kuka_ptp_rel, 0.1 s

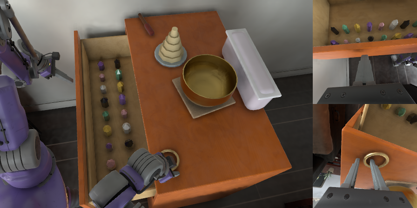R joints -34 9 129 -16 56 23, 390 74 255, 45 12 -88, -26 96 0, 33. L joints 92 27 158 40 91 88, 36 549 191, 50 0 -87, 0 -100 0, 0. Torso joints 233. Camera 250 -98 1041, 15 47 -87, 98 -19 6

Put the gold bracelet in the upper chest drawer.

R: GRIP(33.0)
L: GRIP(1.3)
